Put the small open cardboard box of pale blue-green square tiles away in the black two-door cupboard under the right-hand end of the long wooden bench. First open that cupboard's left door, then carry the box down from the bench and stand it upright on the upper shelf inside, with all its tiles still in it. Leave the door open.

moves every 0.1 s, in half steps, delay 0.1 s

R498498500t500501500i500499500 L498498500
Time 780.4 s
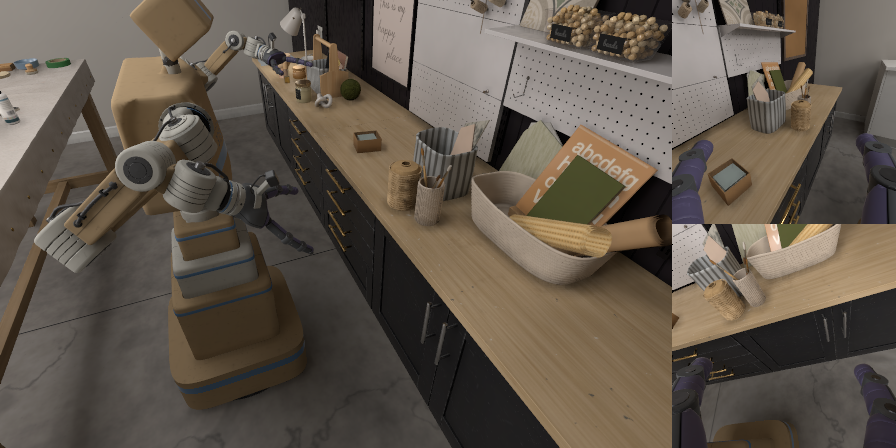C537 R478612407567561542524536410126t500426646i500574647e385598377 L461593615574518435434498425126t500575646i500426647e363606641

R510504502501498504500t500512500i500488500
R527516506502494509500
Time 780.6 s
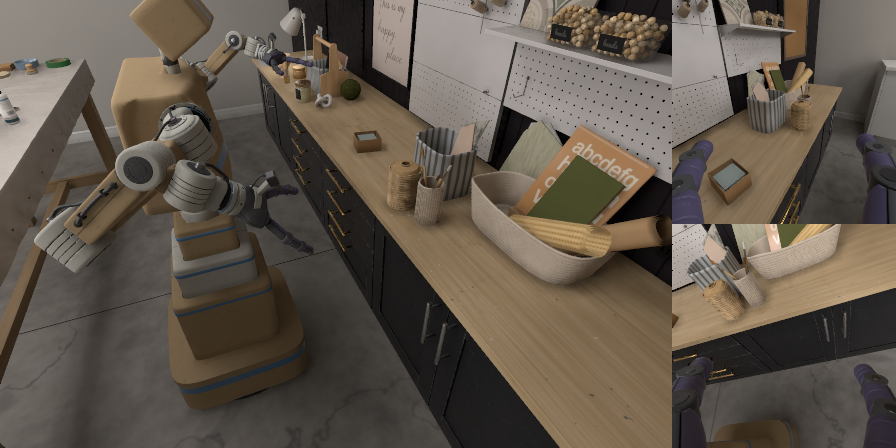C537 R478612407567561542524536410126t500427646i500573647e385598377 L460593615574518435434498425126t500575646i500426647e363606642

R547530510503490517500t500510499i500490499e562464468
R564544515505486526500t500507499i500490499e587442465
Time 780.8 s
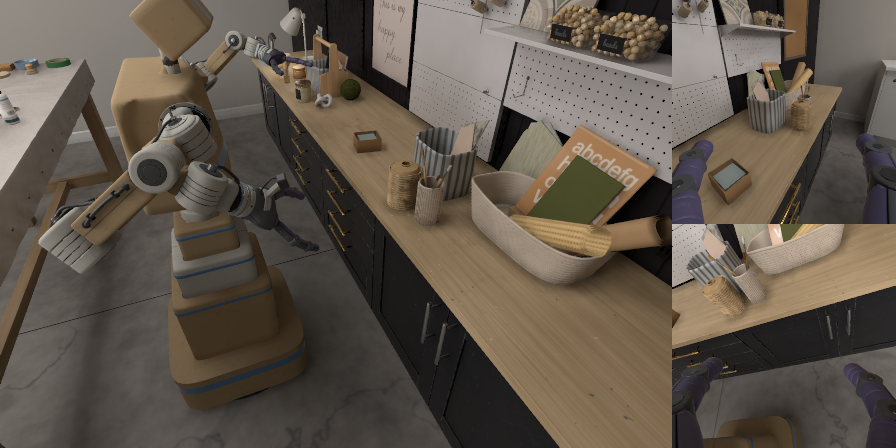C537 R482615408563563545525538411109t500437646i500562647e389596375 L460593615574518435434498424126t500575646i500426647e363606641

R572556519504488529500t500506500i500489500e609452466
R570562519504490531500t500506500i500488500
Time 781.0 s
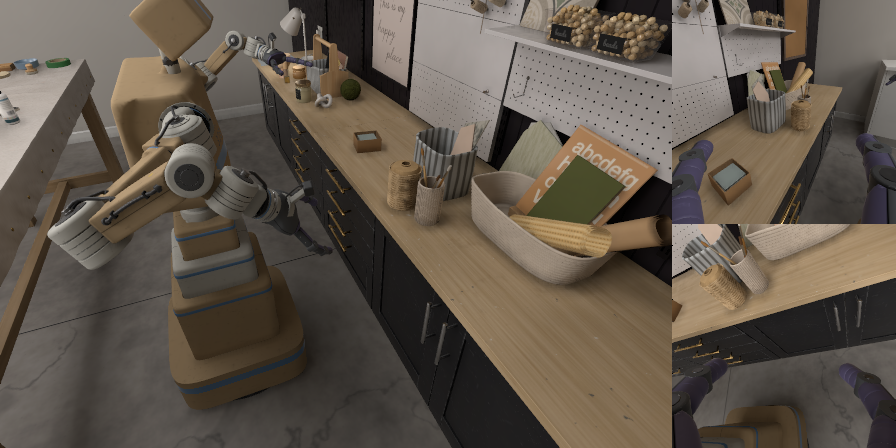C537 R490620410553569550526543414099t500441646i500557646e398590371 L461593615574518435434498424126t500575646i500426647e363606641

R564564515502494531500t500506500i500488500
R562570515498500528500t500507500i500488500
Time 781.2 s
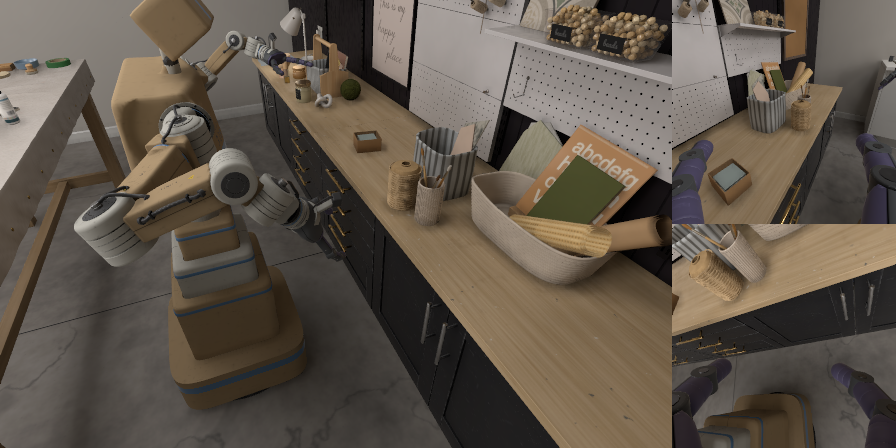C537 R497628412542574553524548415089t500445646i500550647e412586368 L461593615574518435435498424126t500575646i500426647e363606641

R558576514495504525500t500508500i500488500 L496496499
R555578511492508519500t500508500i500488500
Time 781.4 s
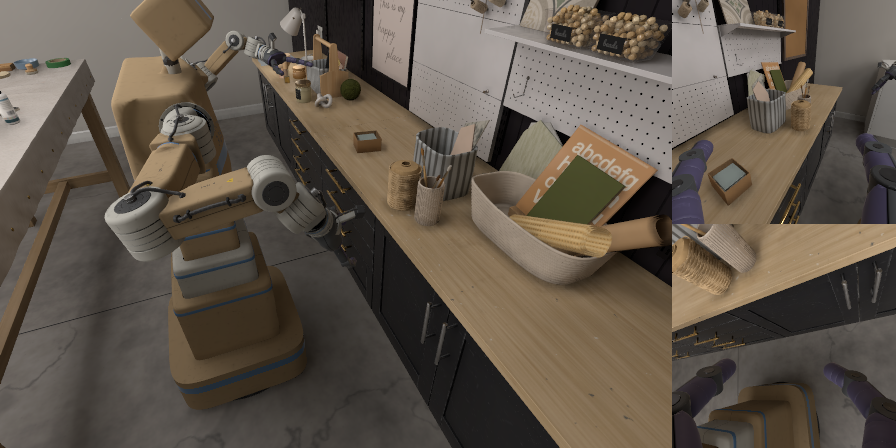C537 R504636414534578552519549415077t500449646i500543647e424584368 L461593615574518435435498424126t500575646i500426647e363606641

R553582511489514512500t500508500i500488500
R551584511485518505500t500508500i500488500
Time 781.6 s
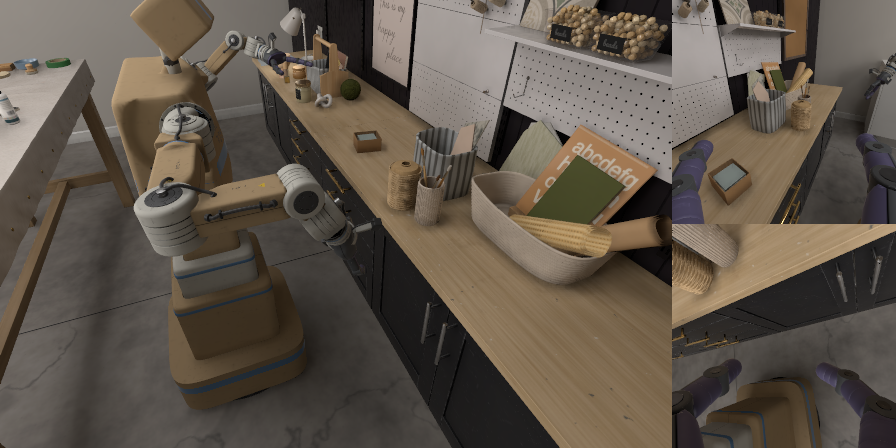C537 R510645415530582549512548413065t500454646i500536647e434583369 L461593615574518435435498424126t500575646i500426647e363606641

R547582510480518498500t500508500i500495500
R545582507477520491500t500512500i500495500
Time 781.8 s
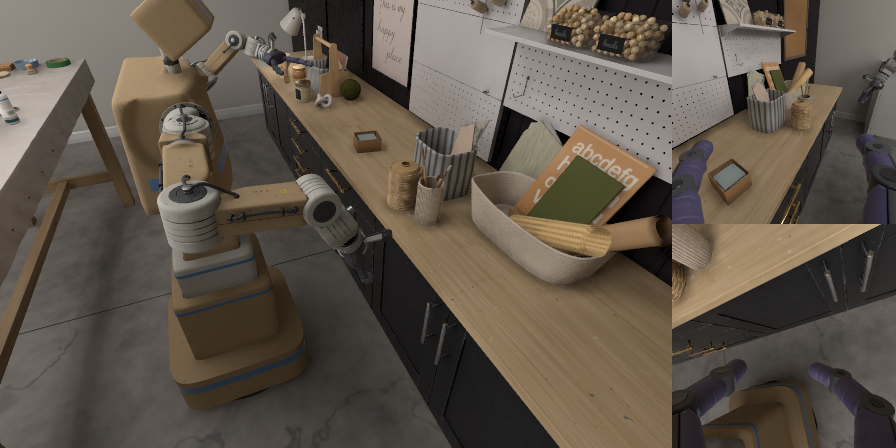C537 R516655416531585542506543410053t500459646i500529647e441583371 L461593615574518435435498424126t500575646i500426647e363606641

R545580507477520485500t500512500
R545576507475520481500t500501500
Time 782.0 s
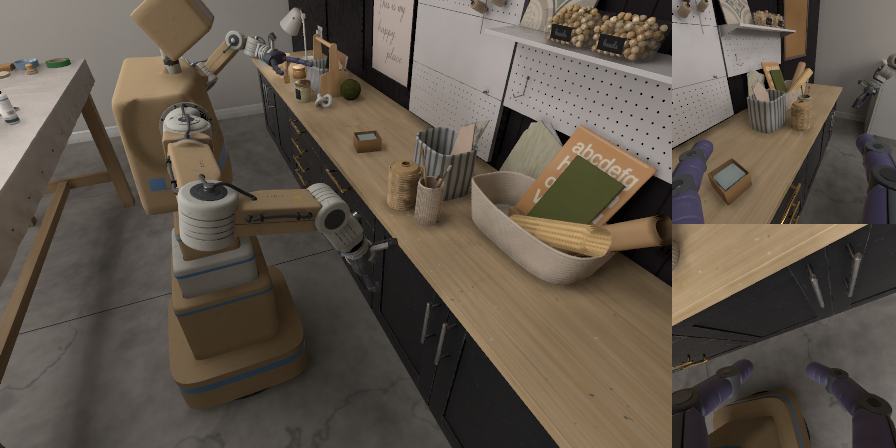C537 R521664417536587533501535406045t500466646i500527647e446584373 L461593615574518435435498424126t500575646i500426647e363606641

R545574507474520478500t500508498i500485496
R543572507475518474500t500502500i500499500
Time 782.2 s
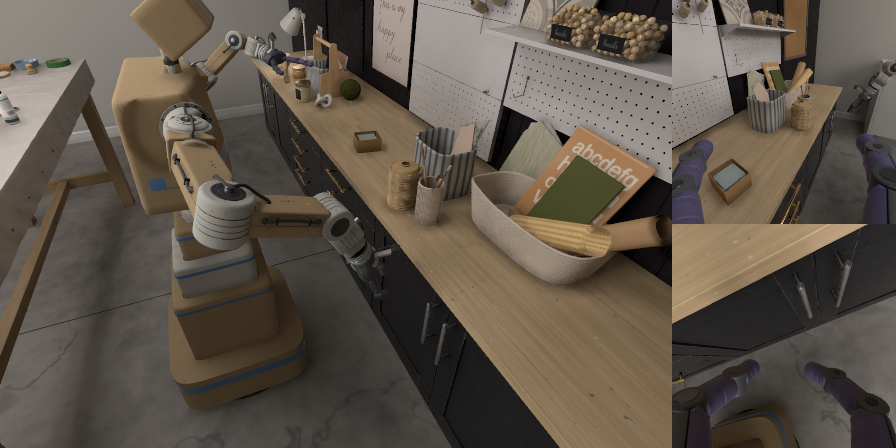C537 R526673417544587522497526404041t500468646i500526647e451586376 L461593615574518435435498424126t500575646i500426647e363606641

R543568507477516473500t500511498i500488497
R545566507477516473500t500501501i500507502e556540546
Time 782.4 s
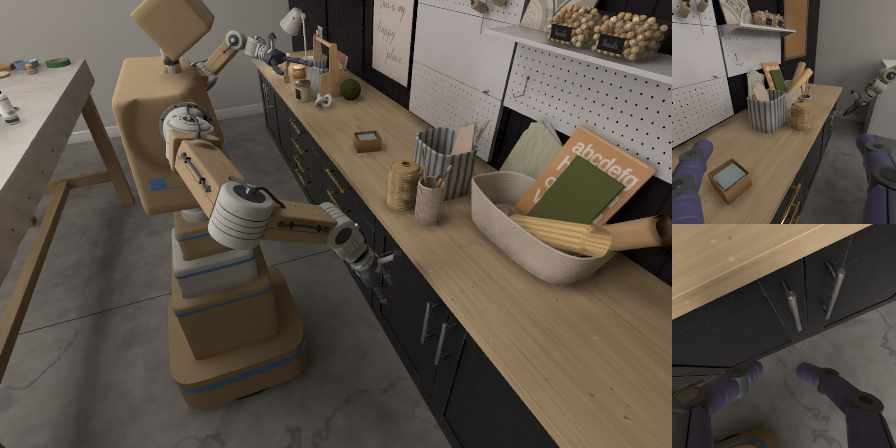C537 R531681418552585512493518402031t500473645i500520645e457589379 L461593615574518435434498424126t500575646i500426647e363606641

R547566508477514471500e561550560
R545566507478514469500e552558564
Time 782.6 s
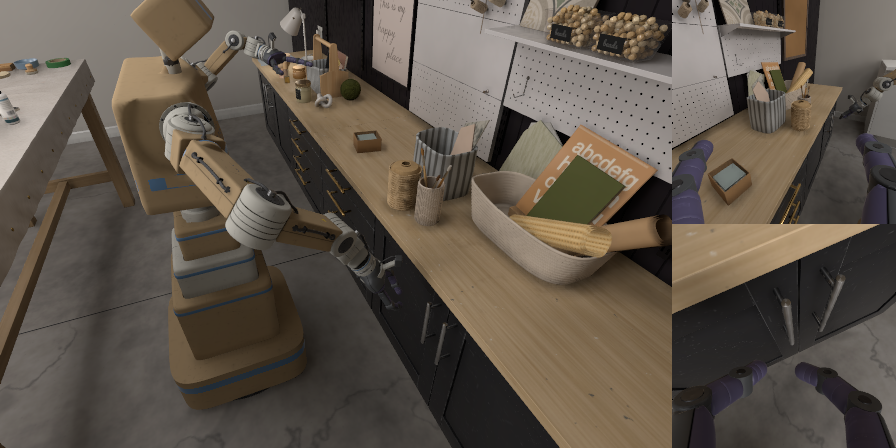C537 R537688418560580502489510401028t500476645i500520646e463594384 L461593615574518435435498424126t500575646i500426647e363606641

R540558506481512472500e545560567
R531540507486508479500
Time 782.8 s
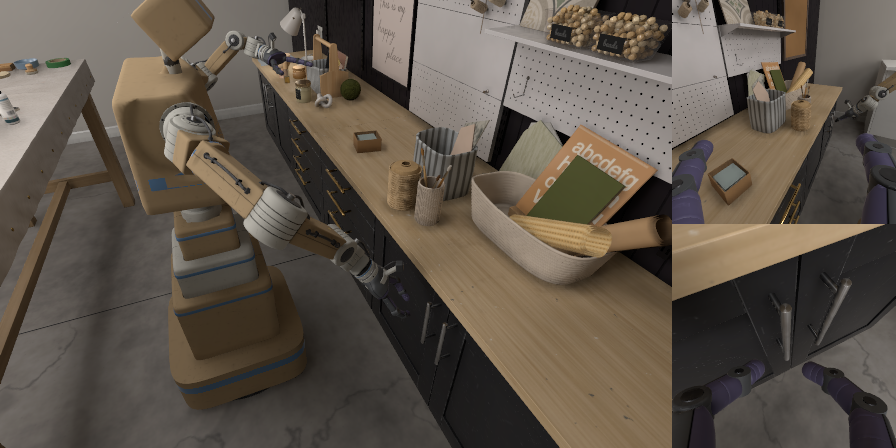C537 R542696419568573493485504401034t500474646i500525647e469599391 L461593615574518435435498424126t500575646i500426647e363606641

R520522504491504486500
R506508501
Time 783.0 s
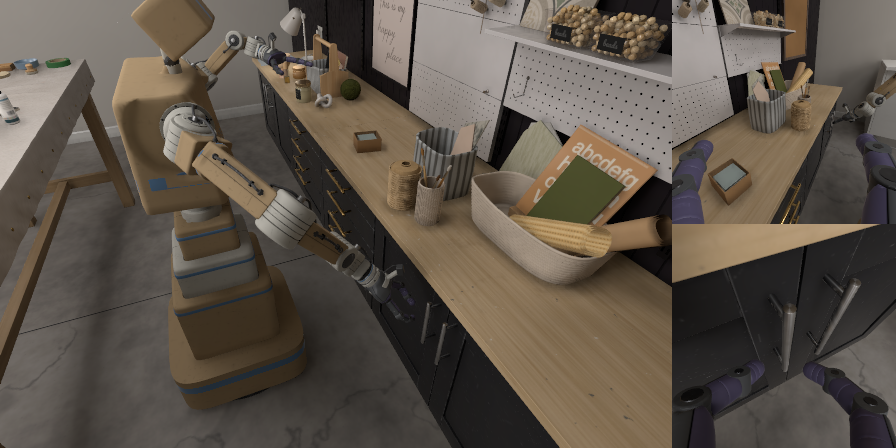C537 R546700420573568487483500401035t500474646i500525647e473606398 L461593615574518435434498424126t500575646i500426647e363606641

hold
hold
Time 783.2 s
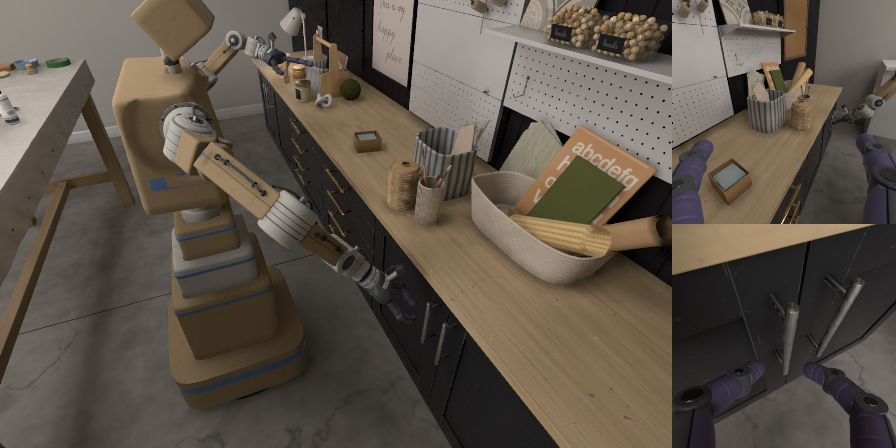C537 R546700420573567487483500401035t500474646i500526647e473606399 L461593615574518435434498424126t500575646i500426647e363606641

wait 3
R498494498
hold
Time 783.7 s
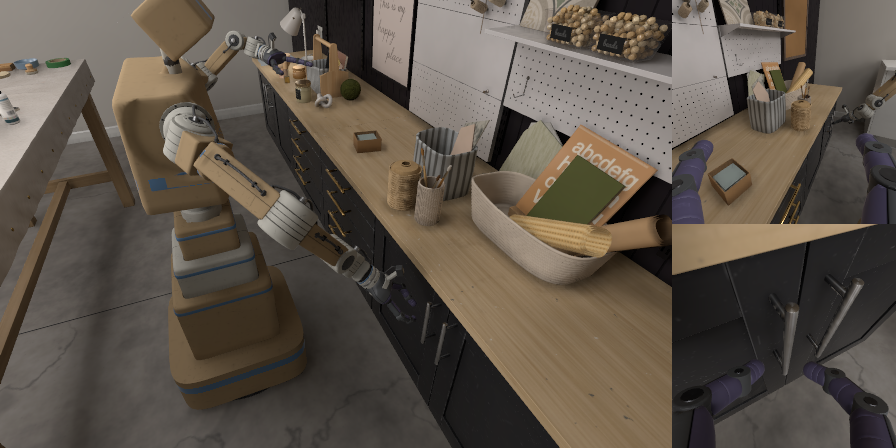C537 R546700420573567487483500401035t500474646i500526647e473606399 L461593615574518435434498424126t500575646i500426647e363606641

R498494500
hold
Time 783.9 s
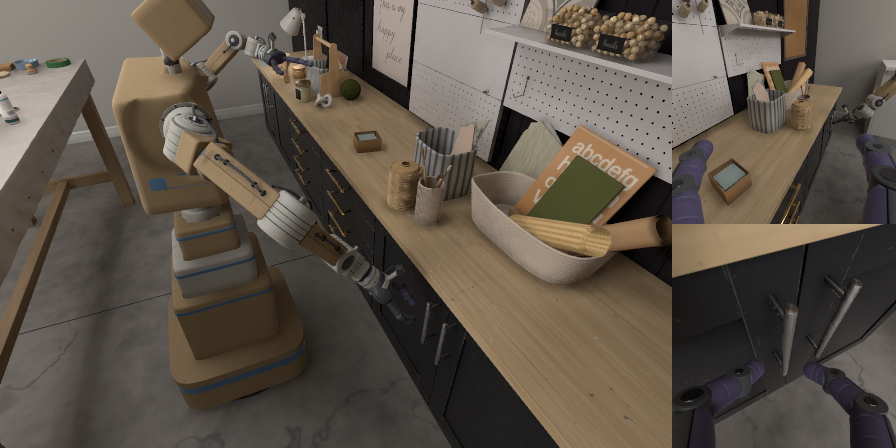C537 R546700419573567487483500401035t500474646i500526647e473606399 L461593615574518435434498425126t500575646i500426647e363606641

hold
R511512494500504498500t500501500i500499500
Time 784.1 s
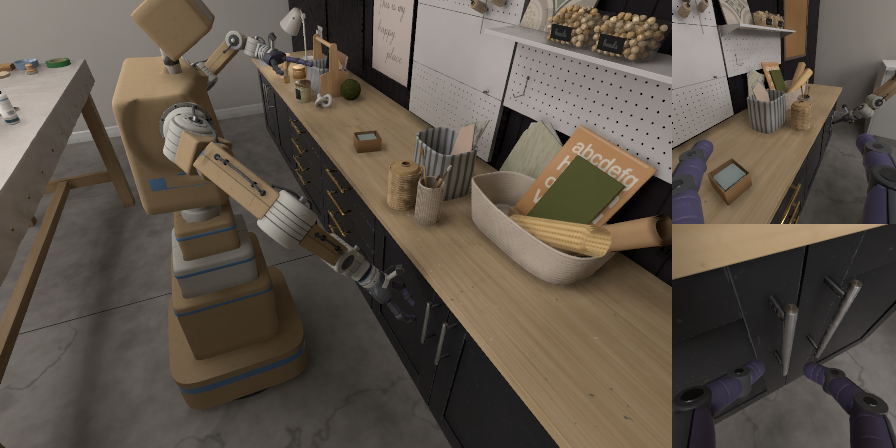C537 R546700420573567487483500401035t500474646i500526647e473606398 L461593615574518435434498425126t500575646i500426647e363606641

R524526491500506498500
R528530492500506498500
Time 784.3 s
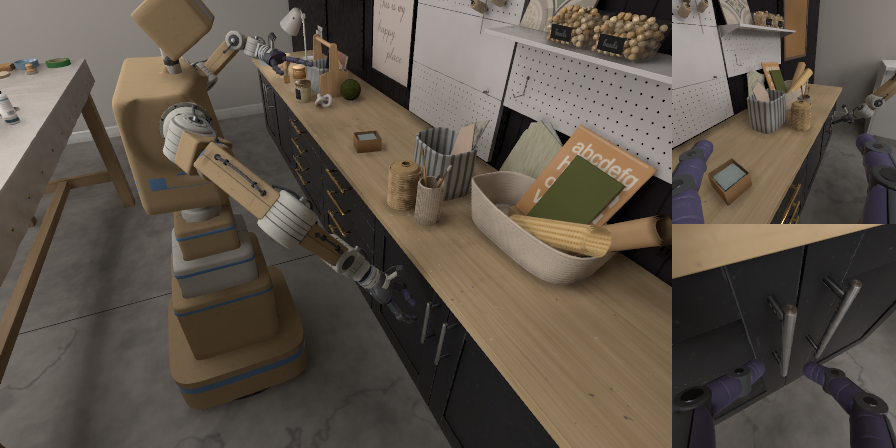C537 R547701419573566486482500402035t500474646i500525647e473607400 L460593615574518435434498424126t500575646i500426647e363606641

R528528492
R530528492500504500500
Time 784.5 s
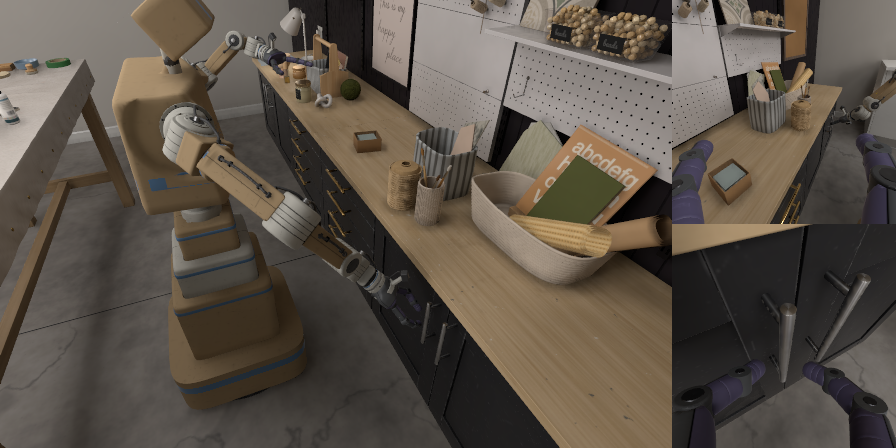C537 R551705418574566485479500402033t500475646i500525647e475612405 L461593615574518435434498424126t500575646i500426647e363606641

R532526492t500505500i500494500
R524522493
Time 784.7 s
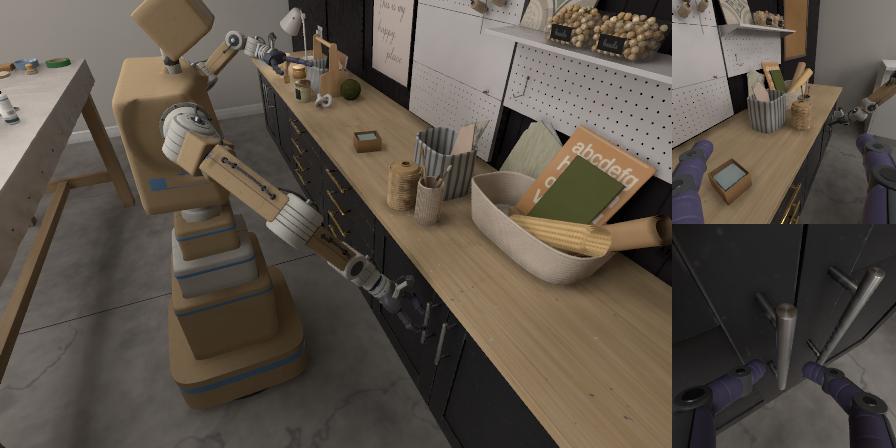C537 R554708417573566484478500402033t500475646i500525647e475614408 L461593615574518435434498424126t500575646i500426647e363606641

R515514495t500505500i500494500
R507504497t500505500i500494500
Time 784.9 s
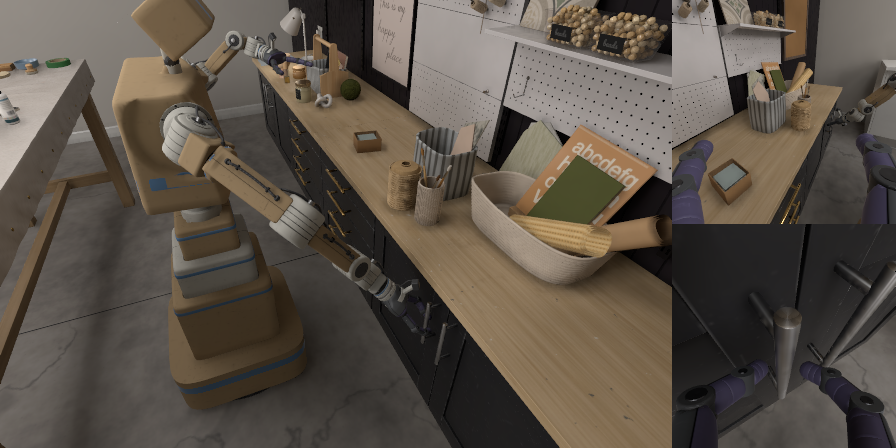C537 R557711416573566484478500402026t500478646i500521647e476617412 L461593615574518435434498424126t500575646i500426647e363606641

R502498500t500505500i500494500
Rt500505500i500494500
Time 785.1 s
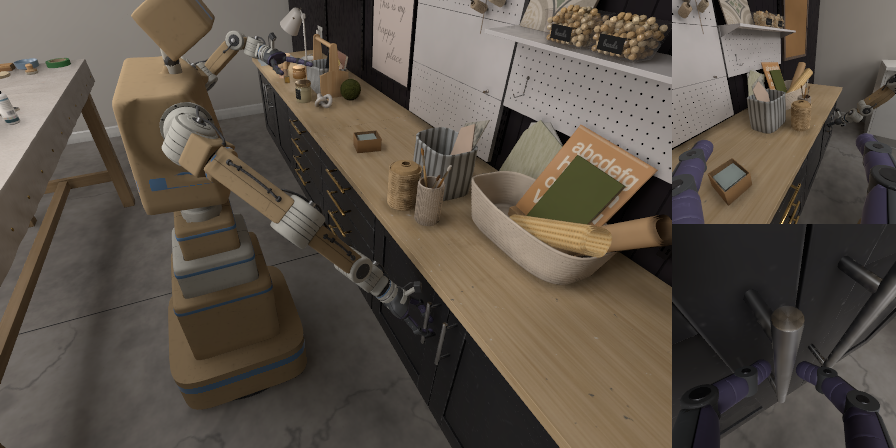C537 R558712416573566484478500402020t500481646i500518647e476619413 L461593615574518435434498424126t500575646i500426647e363606641

Rt500505500i500494500
Rt500505500i500494500
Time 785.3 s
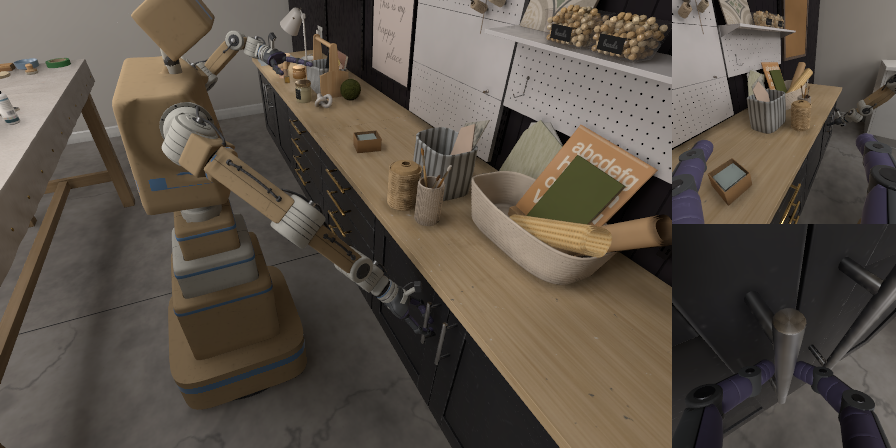C537 R558712416573566483478500402013t500484646i500514647e476619413 L461593615574518435434498424126t500575646i500426647e363606641

Rt500505500i500494500
Rt500505500i500494500
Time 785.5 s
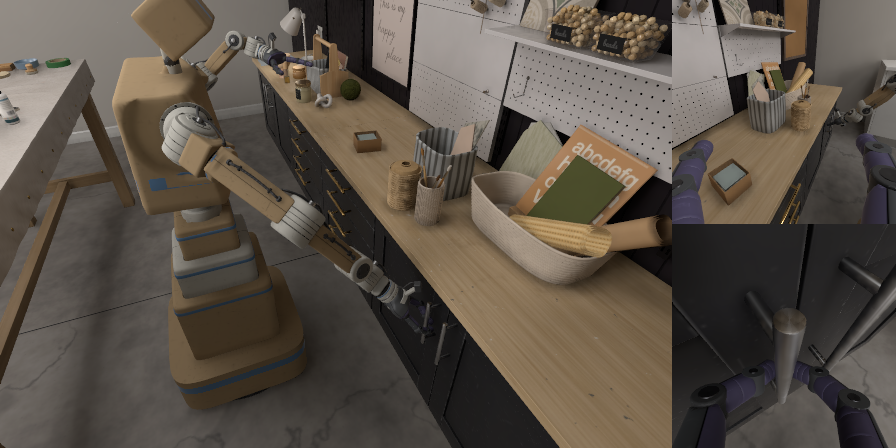C537 R558712416573566483478500402007t500487646i500511647e476619413 L461593615574518435434498424126t500575646i500426647e363606641

Rt500505500i500495500
Rt500505500
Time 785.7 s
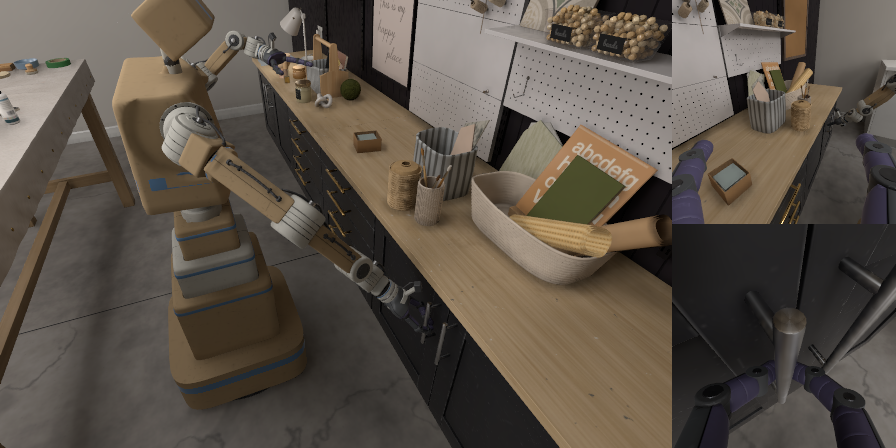C537 R558712416573566483478500402000t500491646i500507647e476619413 L461593615574518435434498424126t500575646i500426647e363606641

Rt500505498i500492496
Rt500506497i500489495
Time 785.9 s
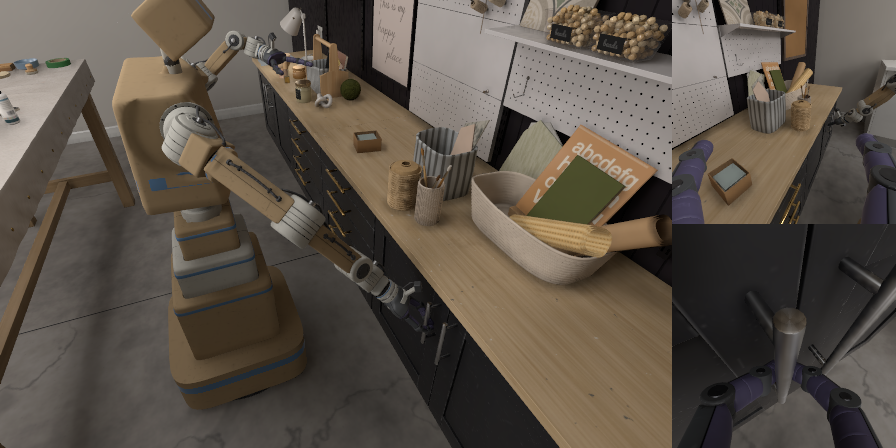C537 R558712416573566483478500402000t500493646i500505647e476619413 L461593615574518435434498424126t500575646i500426647e363606641

Rt500503498i500493497
R496496497t500504498
R485496495502502500500i500493498
R469496493502506502500t500503498i500494497
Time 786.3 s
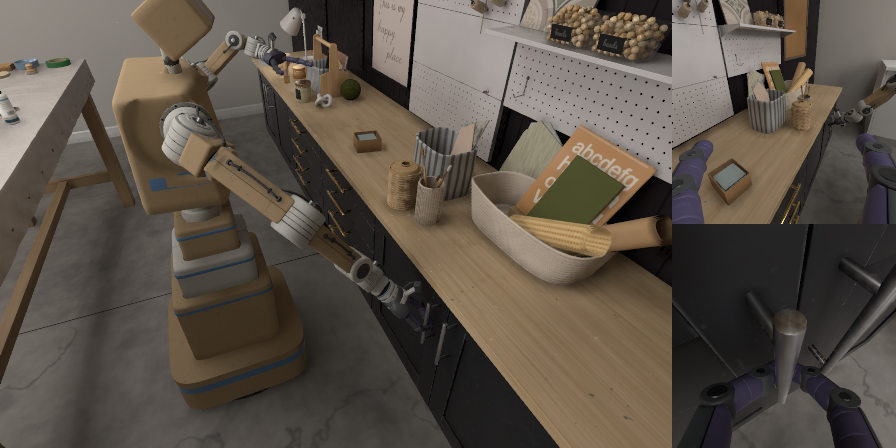C537 R558712416573566483478500402000t500492646i500505647e476618413 L461593615574518435434498424126t500575646i500426647e363606641

R449498489501512504500
R431496486501516506500t500507497i500491495
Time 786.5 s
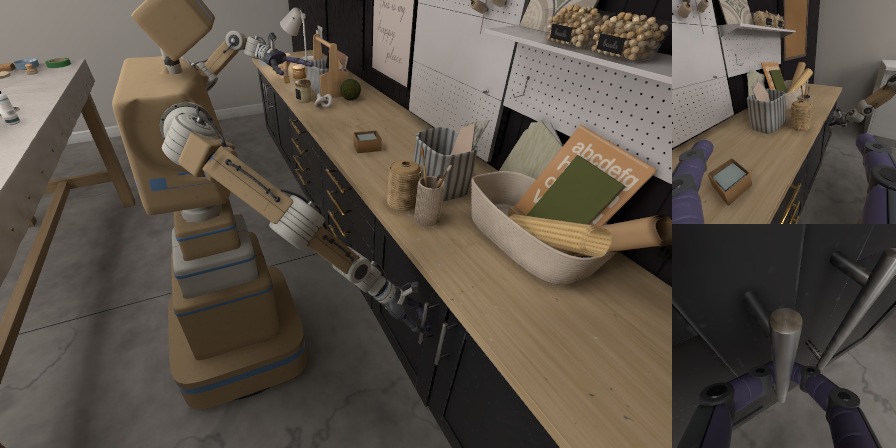C537 R555712415572567482476501403000t500492646i500505647e475617411 L461593615574518435434498425126t500575646i500426647e363606641

R417496487502518509500t500512495i500484492
R414496490503518507500t500516492i500478488
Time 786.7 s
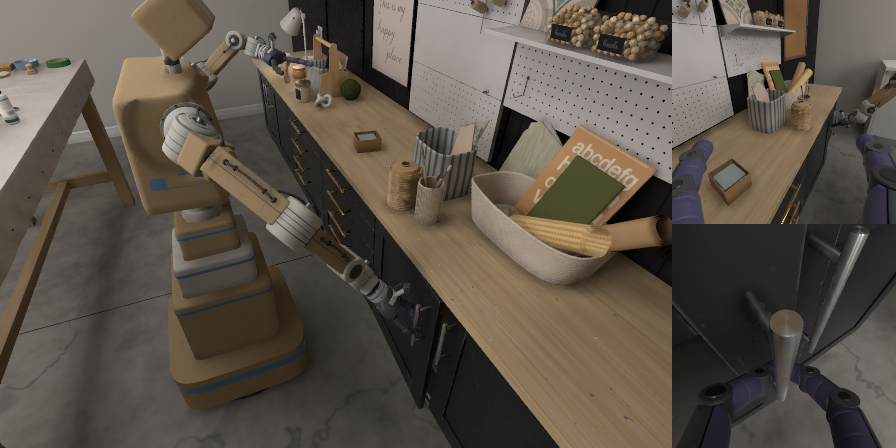C537 R546712413569569477468500405000t500493646i500504646e473614404 L461593615574518435434498425126t500575646i500426647e363606641

R409498495503518507500t500516492i500478487
R406498499504518509500t500517491i500475485
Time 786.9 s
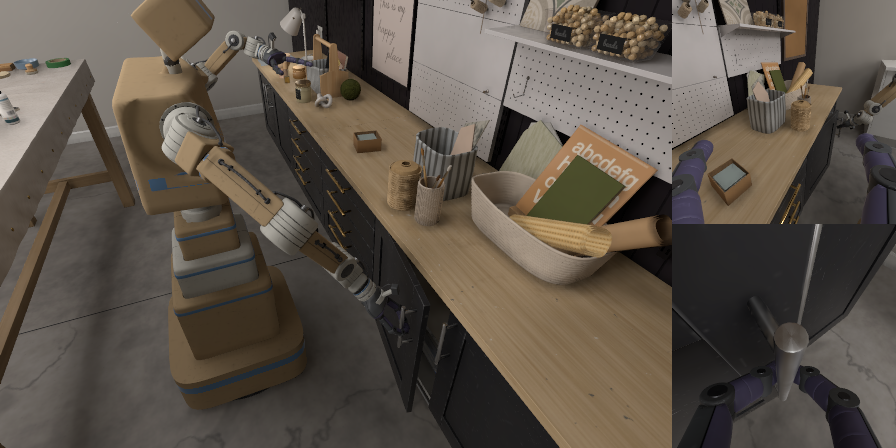C537 R536711413565571474462501407000t500494645i500504646e471613400 L460593615574518435434498425126t500575646i500426647e363606641

R403498504504516509500t500519490i500473483
R402498508502512509500i500473483
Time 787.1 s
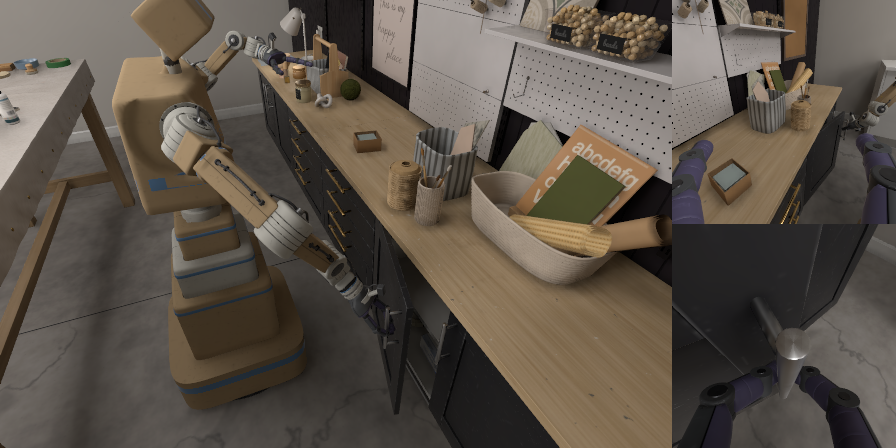C537 R528711412562573471458501409000t500494645i500504646e470612398 L461593615574518435434498425126t500575646i500426647e363606641

R403498515503510507500
R402498518505508507500
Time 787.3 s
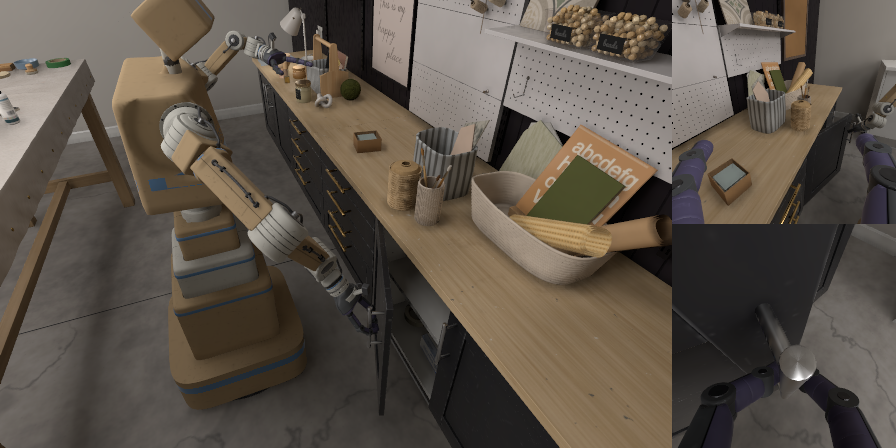C537 R517711413558575469453500412000t500495645i500503646e467612395 L461593615574518435434498425126t500575646i500426647e363606641

R401500522505504507500
R402500529503500507500
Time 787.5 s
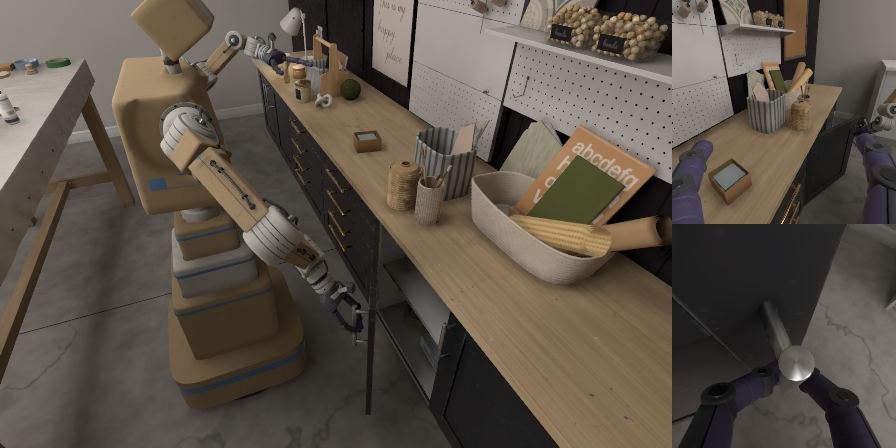C537 R504711416555578469450501413000t500494645i500504646e464613393 L461593615574518435434498425126t500575646i500426647e363606641

R405498535503496507500t500518490
R406500542503490507500
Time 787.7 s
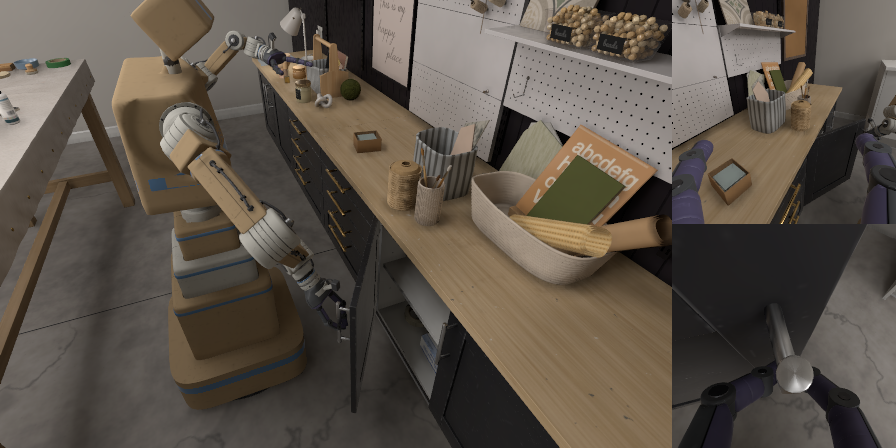C537 R496711419554579470451501413000t500494645i500504647e464613393 L461593615574518435434498425126t500575646i500426647e363606641

R409500546503486505500t500515492i500476486
R413500547501484504500t500508495i500485492
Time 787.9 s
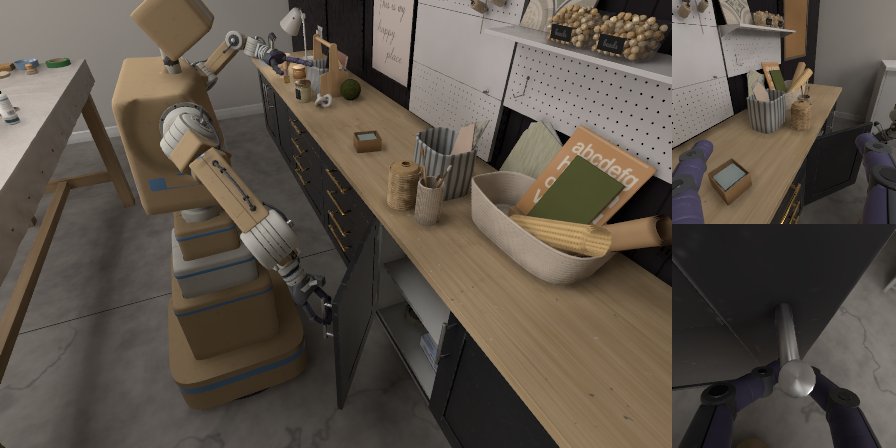C537 R486711424553580473454500411000t500494645i500504647e465615395 L460593615574518435434498425126t500575646i500426647e363606641

R416498550501482504500t500501499i500496498
R422500551501480504500t500500499i500497498e508540551
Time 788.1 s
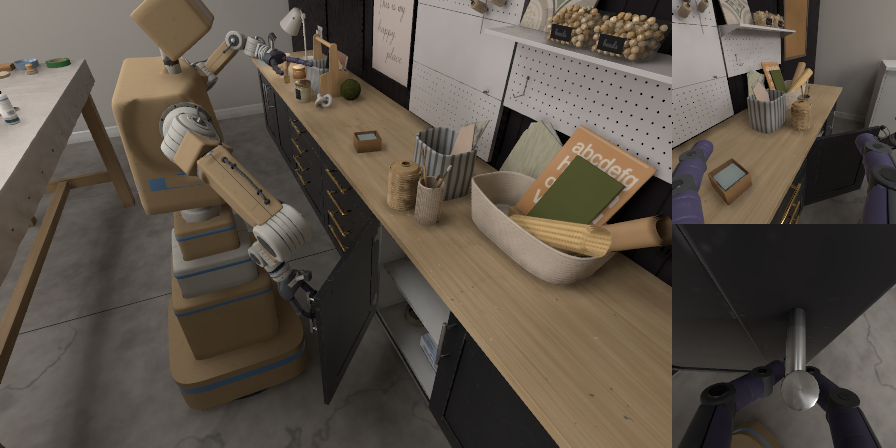C537 R476711429553581477459501409000t500494645i500504647e470616402 L461593615574518435435498424126t500575646i500426647e363606641

R428500552501478504500i500497498e490546537
R436500552501478504500e482546529
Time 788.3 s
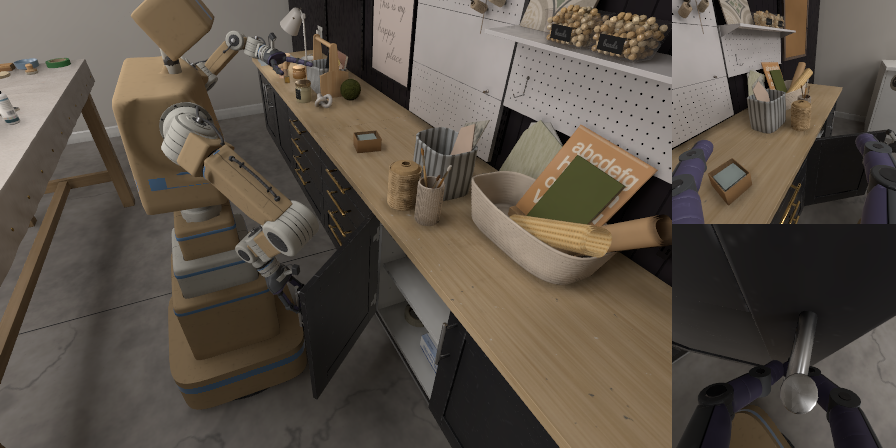C537 R468711435554582482467501406000t500492646i500505647e472620409 L461593615574518435434498424126t500575646i500426647e363606641

R444498552499478504500e479544524
R453498547500480502500e481538525
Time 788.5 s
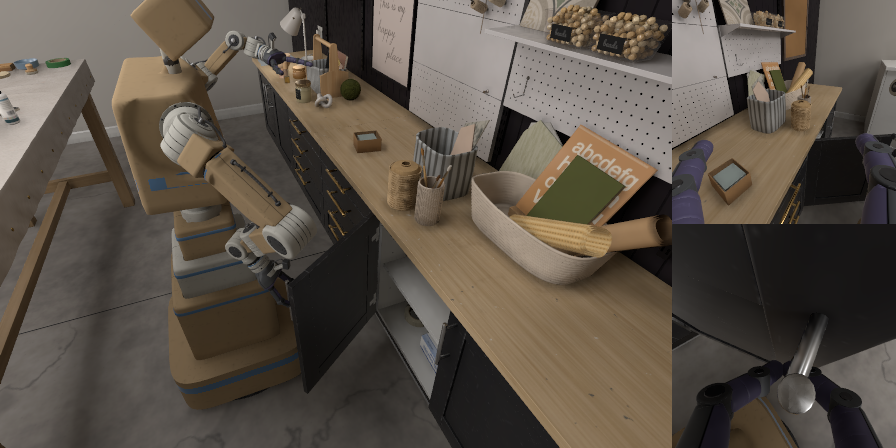C537 R460711443554583488477500403000t500492645i500505646e469628413 L460593615574518435434498424126t500575646i500426647e363606641

R458498544502480502500
R463498541502482502500
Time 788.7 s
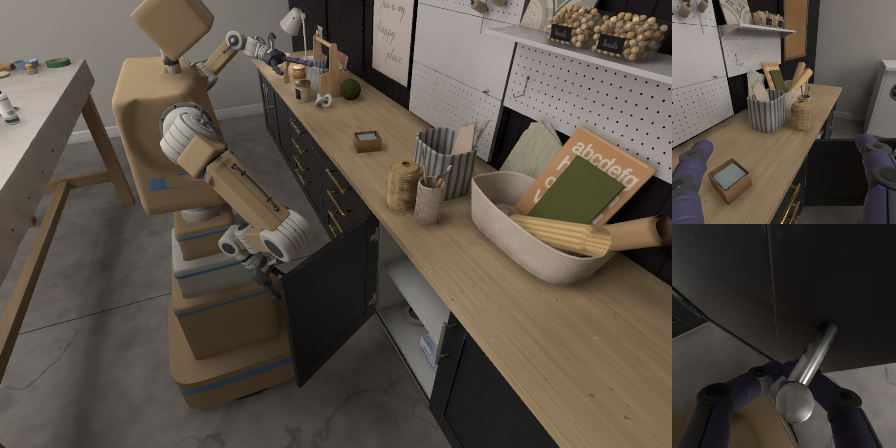C537 R456711447554584490482500402000t500492645i500505646e468630415 L460593615574518435434498425126t500575646i500426647e363606641

R468500538500482502500
R475500534500484502500
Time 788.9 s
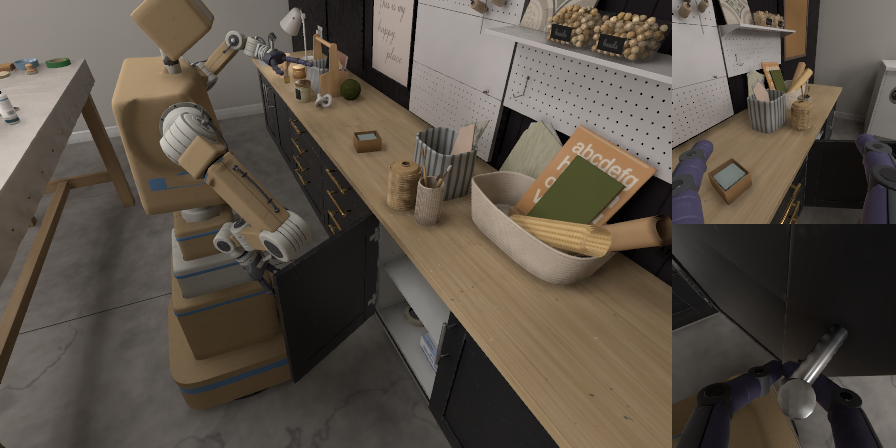C537 R452711452554584494489500401000t500492645i500505646e467633418 L460593615574518435434498424126t500575646i500426647e363606641

R477498530502486502500
R478498528502488500500
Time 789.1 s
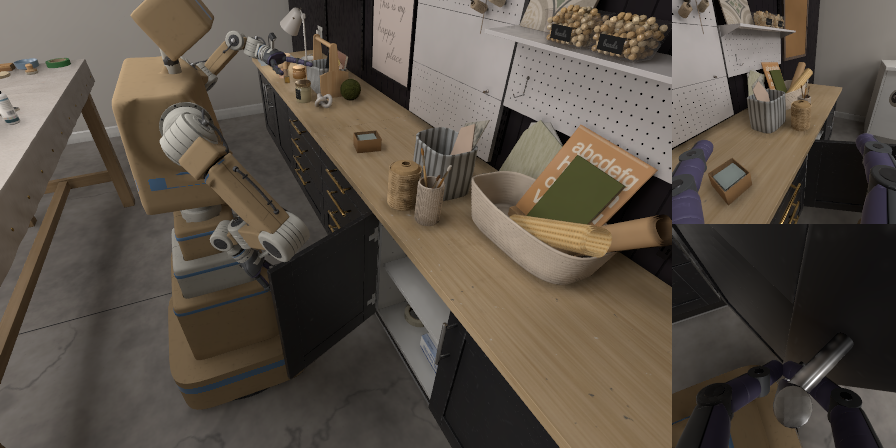C537 R449711456553585497495500400000t500492645i500505646e466635421 L460593615574518435434498424126t500575646i500426647e363606641

R481498525500490500500
R487498516500492500500
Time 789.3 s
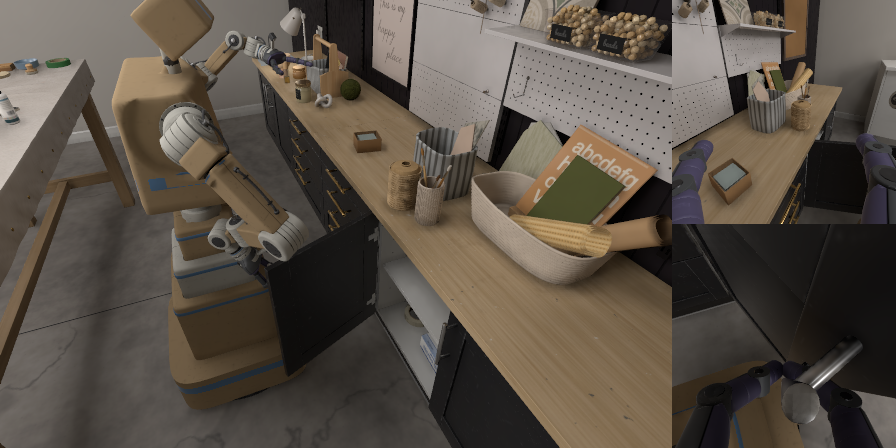C537 R446711460553585501501500400000t500492645i500505646e464637424 L460593615574518435434498424126t500575646i500426647e363606641

R494498507
hold
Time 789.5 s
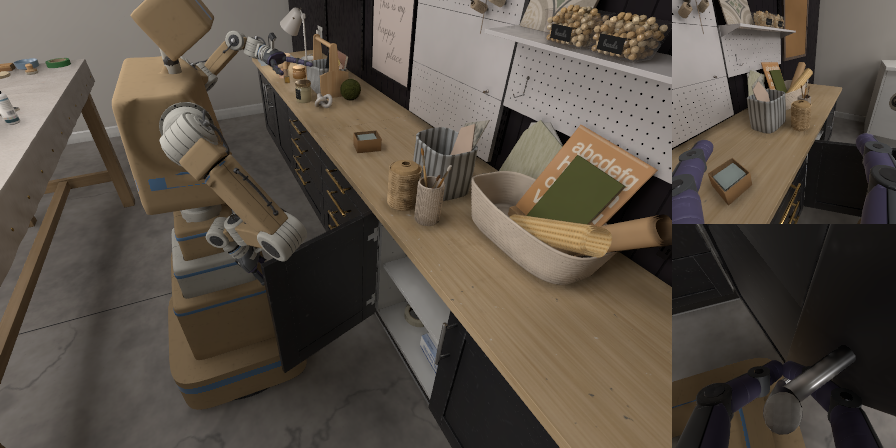C537 R445711461553585502503500400000t500492645i500505646e464638425 L460593615574518435434498425126t500575646i500426647e363606641

hold
hold
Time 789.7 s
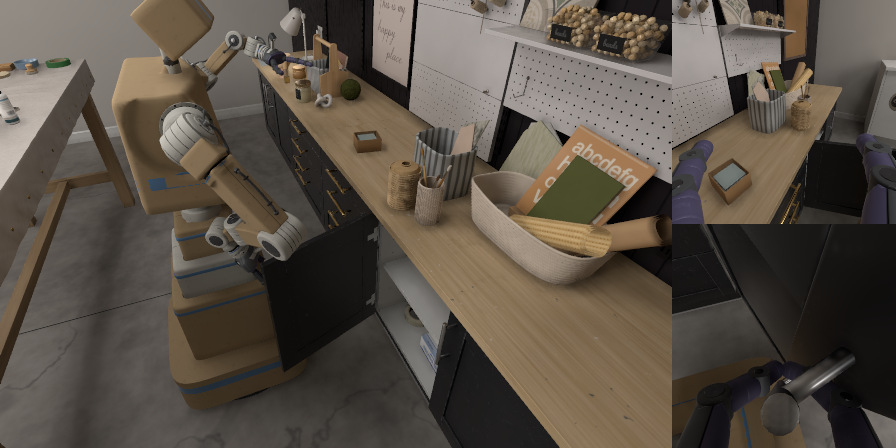C537 R445711462553585502504500400000t500492645i500505646e464638425 L460593615574518435434498425126t500575646i500426647e363606641

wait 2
R500500498
hold
R498500498
